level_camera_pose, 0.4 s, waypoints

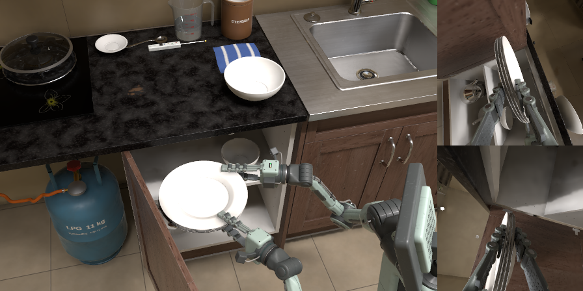R 36 1173 1022, -99 7 12, 8 99 6, 20. L 23 1173 831, -68 14 72, 2 -98 20, 23. Camera 1952, 0 72 70, 100 -1 0
R509793505401507512508599506020 L506793458432514572502402520023

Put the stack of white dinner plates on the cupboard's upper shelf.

R509798506401506513506600504000 L506797458432510573506402520000
